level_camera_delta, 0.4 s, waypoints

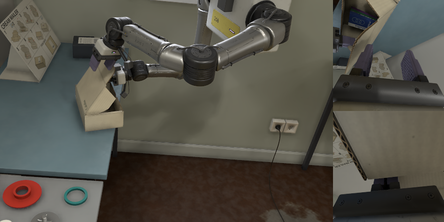R -208 856 1457, -94 11 -31, 31 -2 -95, 2. L -175 686 1259, -39 92 11, -72 -23 -65, 56. Base. Camera 965, 5 57 82, 100 -10 0

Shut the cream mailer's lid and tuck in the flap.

R500500500499500500502 L480510560488522476500 B500500500
